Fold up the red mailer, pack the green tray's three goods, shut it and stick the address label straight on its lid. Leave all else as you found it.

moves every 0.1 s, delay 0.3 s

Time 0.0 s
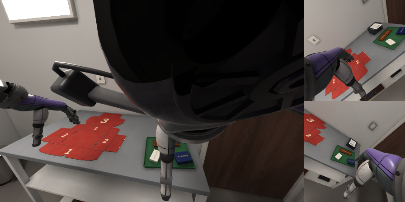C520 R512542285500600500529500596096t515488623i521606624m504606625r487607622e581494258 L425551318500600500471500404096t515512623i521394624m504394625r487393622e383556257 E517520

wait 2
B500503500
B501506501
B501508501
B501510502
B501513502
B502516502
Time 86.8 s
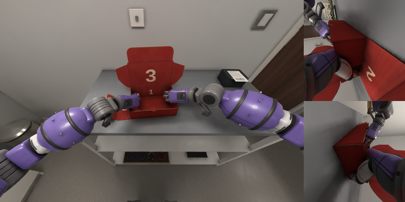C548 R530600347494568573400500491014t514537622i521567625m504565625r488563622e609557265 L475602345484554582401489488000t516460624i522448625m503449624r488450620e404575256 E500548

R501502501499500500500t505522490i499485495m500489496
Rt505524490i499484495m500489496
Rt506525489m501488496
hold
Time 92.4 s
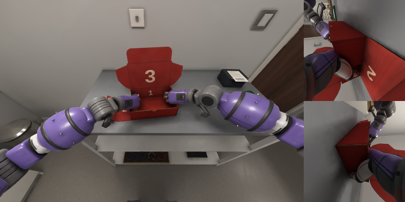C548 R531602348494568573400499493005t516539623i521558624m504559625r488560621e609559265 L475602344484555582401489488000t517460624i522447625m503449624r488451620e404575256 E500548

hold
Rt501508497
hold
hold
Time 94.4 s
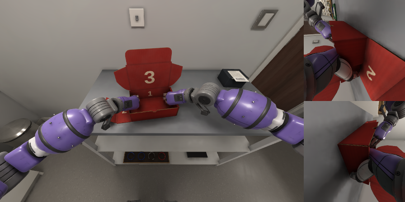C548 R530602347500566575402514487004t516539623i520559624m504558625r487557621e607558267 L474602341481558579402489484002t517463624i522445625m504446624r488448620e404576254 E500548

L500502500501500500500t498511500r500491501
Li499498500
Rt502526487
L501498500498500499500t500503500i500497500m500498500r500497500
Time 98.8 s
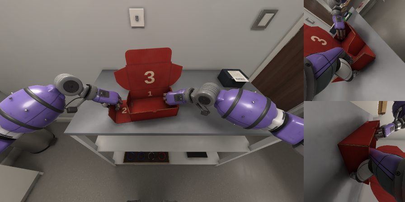C548 R530602347500566575402514487004t516539623i521559624m504558625r487557621e607558267 L454601329492597523402497480000t516458622i522445625m504444624r488445621e394563255 E500548

L506496498498498500500t502477489i498518492m501507496
L513490494497496500500
L517484496497497500500
R501507500 L518481500498498500500
L520480503m500504498
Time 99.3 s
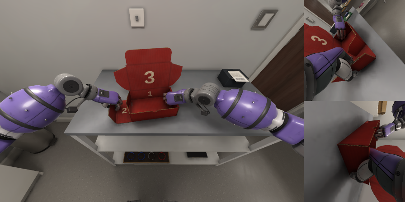C548 R530602347500566576402514487004t515539623i521558624m504558625r487557621e608558267 L456600328492597521403497478000t517459622i527447624m504446624r488445621e395563256 E500548

L522481503
L524482504
L526486504t505474487i493513492
L528492504
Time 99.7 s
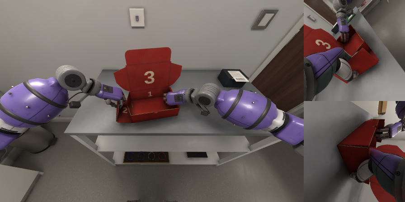C548 R530602347499565576402514487004t515539623i521558624m504558625r487557621e608558266 L462592328490598519403495474000t515461623i527450624m505446624r487443622e398562262 E500548

L527497504t506477490i495513493
L512502503t504490497i504506498m500502499r500502500
L494506501t502501501i508501501m500499500r500499500
L483506499t502502501i507500500m500499500r500499500
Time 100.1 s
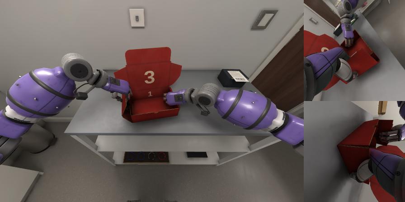C548 R530602347499565576402514487004t515539623i521558624m504558625r487557621e608558267 L472585329491598519403496475000t512461622i517449623m505446624r487443622e404562270 E500548

L481503498t502502500i503499500m500498500r500498500
L483490498t501501499i502498499m500497500r500497500
L483477498t501504500i501493501m500494501r500494500
L481473498501501497500t501512501i500486501m500489501r500491499e487484494
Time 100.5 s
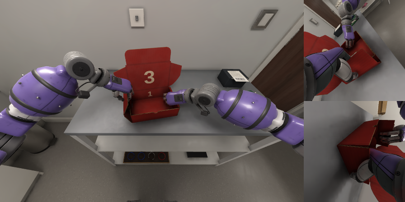C548 R530602347499565576402514487004t515539623i521558624m504558625r487557621e608558267 L470585329491598519403496475001t513463623i525449624m504445624r487442622e402562268 E500548

L477475498501502494500i497485501m500489501r500491499e483485487
L472487498502503489500i497490501
L468500497502504485500t500502501i497495501
L468510497503504483500i497498500
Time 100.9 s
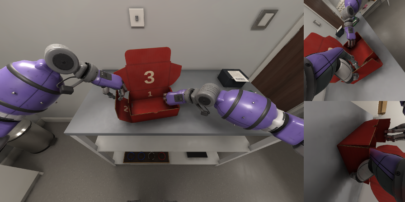C548 R530602347499565576402514487004t515539623i521558624m504558625r487557621e607558266 L461576328494598520403499476018t515471624i526439625m504436625r487435622e395556263 E500548

L468515498503504482500
L478526499503503486500
L490537501502501490500
L498544501501500494500
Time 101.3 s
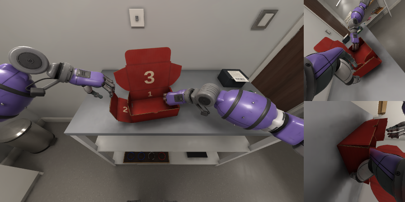C548 R530602347499565576402514487004t515539623i521558624m504558625r487557621e608558266 L449576326517596523404522482029t515476625i522431625m504431625r487430621e388556248 E500548

L502545501501500496500
L502530501501500497500
L501511500500500499500
hold
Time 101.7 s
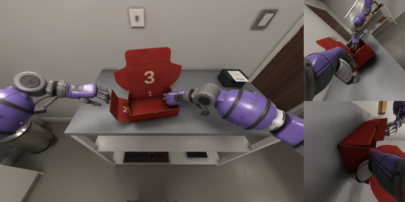C548 R530602347499565576402514487004t515539623i521558624m504558625r487557621e607558266 L445592326531592526408536484029t515475625i521431625m504431625r487430621e390565243 E500548

L500500501
hold
L501501501t500501499i500499500m500498500r500499500
L509501500501499498500t500505499i500495500m500495500r500495500
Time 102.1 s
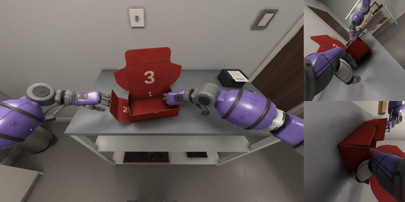C548 R530602347499565576402514487004t515539623i521558624m504558625r487557621e607558266 L446597326533591526409537485029t515475625i521431625m504431625r487430621e391566242 E500548

Rt502526487m500492497r501499500 L519502499503497495500t500502500i500499501m500499501r500499500
L523502500505496492500t500506500i500494500m500494500r500494500
L524502502506497489500t500507500i500493500m499491500r500493500e508515493
L521499505506497488500t500507500m499488500
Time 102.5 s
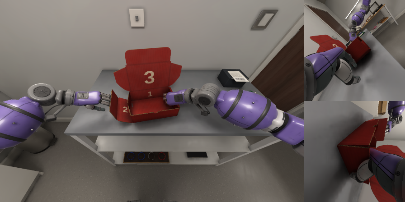C548 R530602347499565576402514487004t515539623i521558624m504558625r487557621e608558266 L448597326534590528409539484034t515478624i521428625m504428625r487428621e392568241 E500548

L519496507507497487500m500490500
L517489508508496486500m500494500
L515485508508495487500
L515484508507495491500
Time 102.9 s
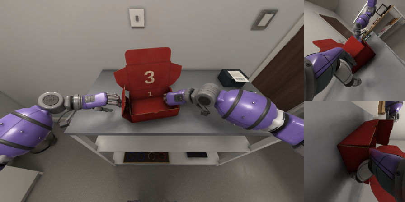C548 R530602347499565576402514487004t515539623i521558624m504558625r488557621e608558266 L457597327544582536416552483047t515484624i521422625m504421625r487421621e394573239 E500548

L517486509507495493500m500502500
L519492509506495496500m500504500
L521499509505495498500i500497500
L521503509505496498500i500497501
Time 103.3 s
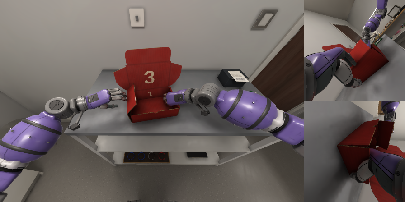C548 R530602347499565576402514487004t515539623i521558624m504558625r488557621e608558266 L465589331555567549429569486052t515486624i521422625m504416625r487420621e402582237 E500548

L520505508504496497500m500501500
L512504505503497498500
L505503502i500501500
hold
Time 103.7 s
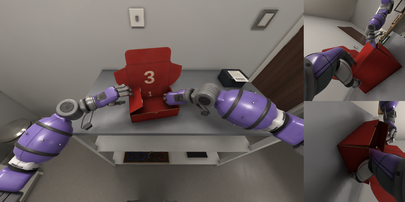C548 R530602347499565576402514487004t515539623i521558624m504558625r488557621e608558266 L473588335555561557433573487051t515486624i521420625m504419625r487420621e406585238 E500548

Li500502500
hold
L501501501500500502500t500496500i500500499m500504500r500504500
L502502501500499509500t500495500m500505500r500505500
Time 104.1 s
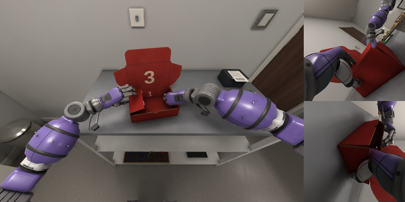C548 R530602347499565576402514487004t515539623i521558624m504558625r488557621e608558266 L476589336554558560435575487052t515486624i521419626m504420625r487420621e410588238 E500548

L502504500500497515500t500495500i500499500r500505500e477478508
L502504500501496517500t500496500m500505500r500505500
L503504499502496517500t500496500m500504500
L503503499502497517500t501494499i500505500m500501500r501500500
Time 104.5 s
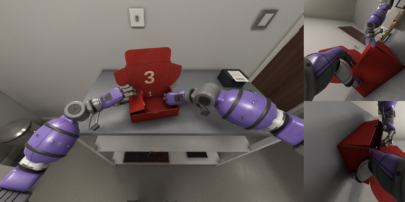C548 R530602347499565576402514487004t515539623i521558624m504558625r488557621e607558266 L476590336548563561428569486046t515483624i521418625m504424625r487424621e404583240 E500548

L503504500502497517500r500499500
L502506500502497517500t500495499i500506500m500502500r500501500
L501507500503497517500t500496500
L501508500503498517500t500496500i500504500r500502500
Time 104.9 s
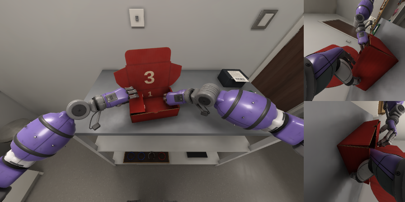C548 R530602347499565576402514487004t515539623i521558624m504558625r488557621e607558266 L477591336528571565415549483039t515477624i521419625m504427625r488427621e400577243 E500548

L500510500504498517500t500497500i500504500m500502500r500502500
L499512500504498517500t500497499i500505499m500503499r500503500
L498515500504499517500t500497499
Rt503527487 L498515501502499517500t500496499i501505499m500503499r500502500
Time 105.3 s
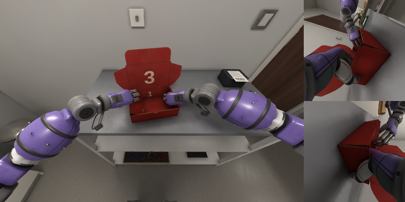C548 R530602347499565576402514487004t515539623i521558624m504558625r488557621e607558266 L476594336508572569406528482032t515473624i520423626m504429625r488429621e403580245 E500548

L498513501500499515500t500496500
L498508501499500509500t500496499i500504500
Lt501496499i500505500m501503500
Lt501495499i500507500m501505500r500501500
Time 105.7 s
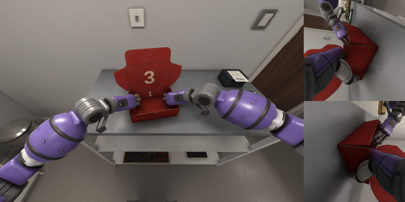C548 R530602347499565576402514487004t515539623i521558624m504558625r488557621e607558266 L475599335489569572402505481026t515469623i521426625m504430624r488432621e406582248 E500548

Lt501495499i500507499
R500501501500500500500 L500501501500500500500t500494499i500508499m500506499r500502500
Lt501492498i500509499m500507499r500503500
Lt501490497i500509498
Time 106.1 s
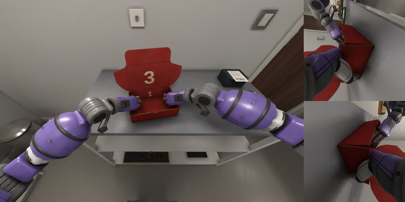C548 R530602347499565576402514487004t515539623i521558624m504558625r488557621e607558267 L475600335486568572402500481021t516465622i520427625m504431625r488433621e406582248 E500548

R500501500 Lt501488496i500509498m500506498r500502500
Lt501486496i500510498m500507498r500502500
Rt503529485i499486494m501491496 Lt502485495
R500504500500501499500t504533482i499484493m501490495r500498499 L499500500t502484495i500510498m501507498
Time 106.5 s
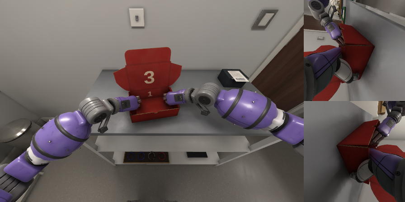C548 R530602347499566576402514487004t515539623i521558624m504558625r488557621e607558266 L475600335486568572402500481018t516465623i520430625m504433625r488435621e407582248 E500548

R501506499500501498500t504533481m500489495 L499499500t502483493i500512497m501508497r500501500
R501507499 L499499501t502482493i500513497m501509497
Lt502482493m500510497
Lt502481492i500514496r500504499
